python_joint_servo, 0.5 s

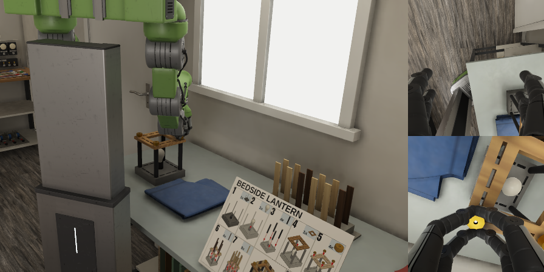R joints -13 7 29 79 116 152 51, 513 -96 204, 0 0 -100, 20 98 0, 0, tips 19 -4 146, 18 3 145, -18 3 145, -18 -3 145. L joints 30 -3 83 39 105 165 -147, 470 423 340, 0 -1 -100, 75 -66 0, 126, tips 18 74 147, 18 -74 147, -18 -74 147, -18 74 147. Torso joints 839. Base. Camera -1096 -680 826, 90 26 -34, 29 -95 4
right.servo_j([-0.232, 0.122, 0.505, 1.371, 2.028, 2.655, 0.893])
right.gripper.move(0.000)
right.move_thumb(0.019, -0.004, 0.146)
right.move_index(0.018, 0.003, 0.145)
right.move_middle(-0.018, 0.003, 0.145)
right.move_ring(-0.018, -0.003, 0.145)
left.servo_j([0.528, -0.061, 1.444, 0.679, 1.833, 2.882, -2.560])
left.gripper.move(0.126)
left.move_thumb(0.018, 0.074, 0.147)
left.move_index(0.018, -0.074, 0.147)
left.move_middle(-0.018, -0.074, 0.147)
left.move_ring(-0.018, 0.074, 0.147)
torso.move(0.839)
base.move(0.000, 0.000, 0.000)

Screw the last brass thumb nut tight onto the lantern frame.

right.servo_j([-0.231, 0.201, 0.335, 1.495, 1.962, 2.732, 1.723])
right.move_thumb(0.018, 0.002, 0.142)
right.move_index(0.018, -0.006, 0.140)
right.move_middle(-0.018, -0.007, 0.140)
right.move_ring(-0.018, 0.006, 0.141)
left.servo_j([0.529, -0.062, 1.445, 0.679, 1.833, 2.882, -2.560])
